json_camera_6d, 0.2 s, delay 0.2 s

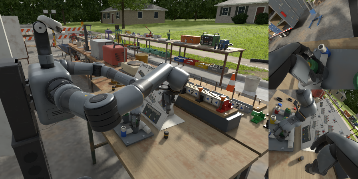R 165 93 846, 0 92 39, 1 -39 92, 46, tips 17 16 124, 26 78 125, 6 78 125, -13 40 67. L 0 202 1025, 0 92 39, 24 -38 89, 50, tips 22 -14 124, 27 -80 125, 6 -81 124, -14 -42 56. Base. Camera 665, 0 -92 -39
{"right": {"position": [0.165, 0.093, 0.846], "rotation": [-1.000, -0.003, 0.005, 0.006, -0.389, 0.921], "gripper": 0.046, "thumb": [0.017, 0.016, 0.124], "index": [0.026, 0.078, 0.125], "middle": [0.006, 0.078, 0.125], "ring": [-0.013, 0.040, 0.067]}, "left": {"position": [0.000, 0.202, 1.025], "rotation": [-0.970, -0.093, 0.224, 0.243, -0.382, 0.892], "gripper": 0.050, "thumb": [0.022, -0.014, 0.124], "index": [0.027, -0.080, 0.125], "middle": [0.006, -0.081, 0.124], "ring": [-0.014, -0.042, 0.056]}, "base": [0.000, 0.000, 0.000]}

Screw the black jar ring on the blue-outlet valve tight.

{"right": {"position": [0.165, 0.093, 0.846], "rotation": [-1.000, -0.003, 0.005, 0.006, -0.388, 0.921], "gripper": 0.046, "thumb": [0.017, 0.016, 0.124], "index": [0.027, 0.078, 0.125], "middle": [0.006, 0.078, 0.125], "ring": [-0.013, 0.040, 0.066]}, "left": {"position": [0.001, 0.202, 1.026], "rotation": [-0.970, -0.092, 0.225, 0.243, -0.382, 0.892], "gripper": 0.055, "thumb": [0.021, -0.011, 0.124], "index": [0.027, -0.083, 0.125], "middle": [0.006, -0.084, 0.125], "ring": [-0.013, -0.042, 0.056]}, "base": [0.000, 0.000, 0.000]}
